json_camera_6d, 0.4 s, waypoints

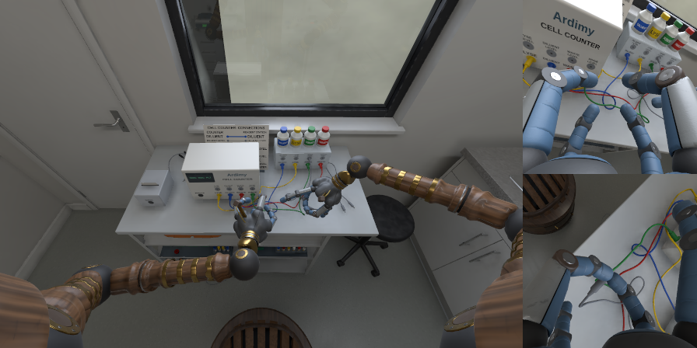R 184 145 896, -57 60 56, -7 -72 69, 0, tips 0 -8 163, 116 0 177, 0 8 163, -116 0 177. L -17 121 820, 10 -44 89, 37 -82 -44, 56, tips 0 38 179, 37 0 179, 0 -38 178, -38 0 179. Base. Head 0 50. Camera 1745, 0 -64 -77
{"right": {"position": [0.184, 0.145, 0.896], "rotation": [-0.820, -0.349, -0.453, -0.074, -0.720, 0.690], "gripper": 0.000, "thumb": [0.000, -0.008, 0.163], "index": [0.116, 0.000, 0.177], "middle": [0.000, 0.008, 0.163], "ring": [-0.116, 0.000, 0.177]}, "left": {"position": [-0.017, 0.121, 0.820], "rotation": [-0.923, -0.376, -0.080, 0.371, -0.816, -0.443], "gripper": 0.056, "thumb": [0.000, 0.038, 0.179], "index": [0.037, 0.000, 0.179], "middle": [0.000, -0.038, 0.178], "ring": [-0.038, 0.000, 0.179]}, "base": [0.000, 0.000, 0.000], "head": [0.001, 0.874]}

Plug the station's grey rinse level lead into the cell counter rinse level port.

{"right": {"position": [0.164, 0.130, 0.902], "rotation": [-0.729, -0.608, -0.313, 0.120, -0.565, 0.817], "gripper": 0.000, "thumb": [0.000, 0.010, 0.146], "index": [0.116, 0.000, 0.177], "middle": [0.000, -0.019, 0.136], "ring": [-0.116, 0.000, 0.177]}, "left": {"position": [0.008, 0.130, 0.831], "rotation": [-0.979, -0.200, 0.044, 0.143, -0.821, -0.553], "gripper": 0.056, "thumb": [0.000, 0.038, 0.179], "index": [0.038, -0.001, 0.179], "middle": [0.000, -0.038, 0.178], "ring": [-0.038, 0.000, 0.178]}, "base": [0.000, 0.000, 0.000], "head": [0.002, 0.874]}
